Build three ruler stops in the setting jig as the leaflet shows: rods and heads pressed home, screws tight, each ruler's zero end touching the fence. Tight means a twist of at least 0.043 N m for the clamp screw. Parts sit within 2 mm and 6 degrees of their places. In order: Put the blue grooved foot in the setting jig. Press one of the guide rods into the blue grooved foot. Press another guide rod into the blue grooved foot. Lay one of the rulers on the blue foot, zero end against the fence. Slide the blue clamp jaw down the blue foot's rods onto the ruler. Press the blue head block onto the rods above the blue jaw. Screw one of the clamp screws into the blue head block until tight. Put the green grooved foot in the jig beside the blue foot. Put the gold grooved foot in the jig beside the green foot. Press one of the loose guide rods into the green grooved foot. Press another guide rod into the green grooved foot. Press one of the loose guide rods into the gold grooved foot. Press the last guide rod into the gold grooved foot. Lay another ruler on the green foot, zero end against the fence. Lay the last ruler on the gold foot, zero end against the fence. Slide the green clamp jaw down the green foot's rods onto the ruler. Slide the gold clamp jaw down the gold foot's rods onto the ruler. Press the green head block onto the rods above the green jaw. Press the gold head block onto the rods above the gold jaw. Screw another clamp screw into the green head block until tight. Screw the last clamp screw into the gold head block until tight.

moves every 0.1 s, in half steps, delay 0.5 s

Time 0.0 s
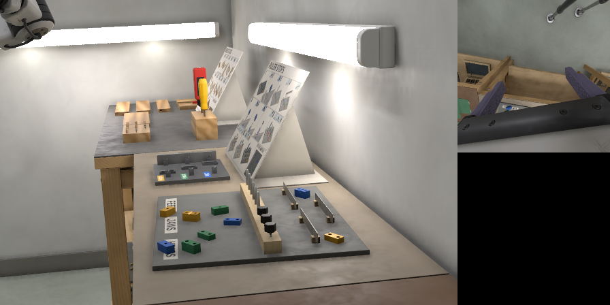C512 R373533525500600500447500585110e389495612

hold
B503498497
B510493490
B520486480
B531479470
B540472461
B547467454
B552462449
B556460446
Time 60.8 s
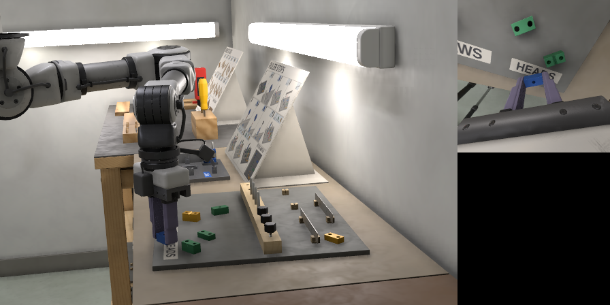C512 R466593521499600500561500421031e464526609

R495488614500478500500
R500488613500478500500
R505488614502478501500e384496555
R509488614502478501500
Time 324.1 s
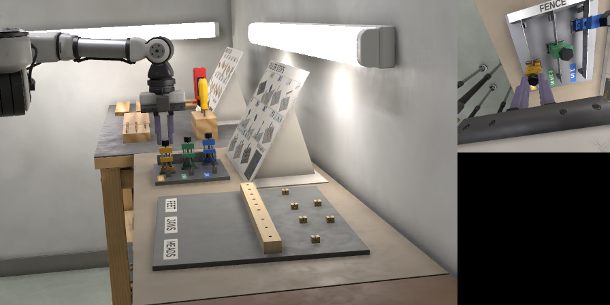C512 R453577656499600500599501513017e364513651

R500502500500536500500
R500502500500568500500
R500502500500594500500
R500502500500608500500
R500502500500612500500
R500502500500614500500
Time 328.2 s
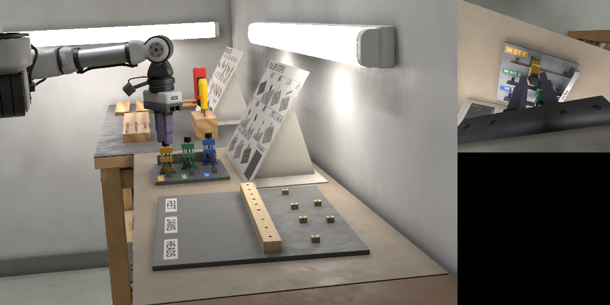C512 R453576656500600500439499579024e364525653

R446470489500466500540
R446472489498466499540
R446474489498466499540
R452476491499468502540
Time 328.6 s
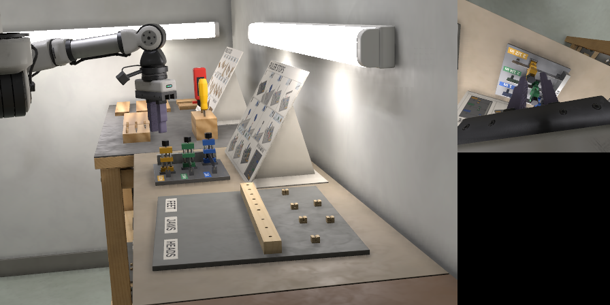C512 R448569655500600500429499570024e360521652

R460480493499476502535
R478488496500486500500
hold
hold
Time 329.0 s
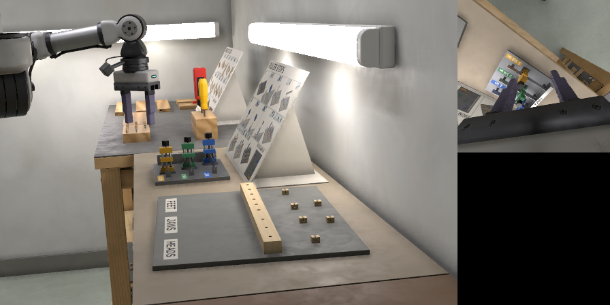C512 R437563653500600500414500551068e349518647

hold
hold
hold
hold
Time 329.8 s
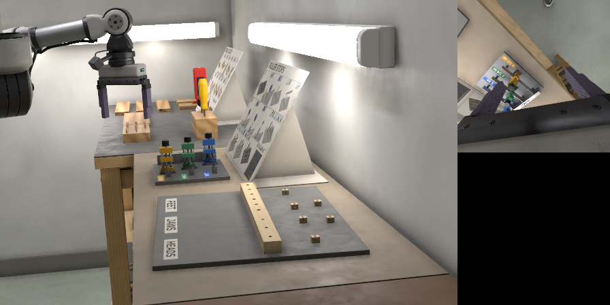C512 R430559652500600500407500538110e342516643

hold
hold
hold
hold
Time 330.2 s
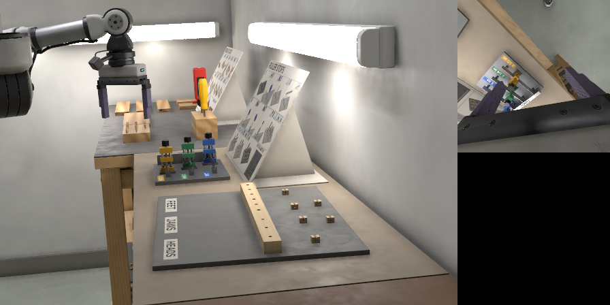C512 R430559652500600500407500538110e342516643

done
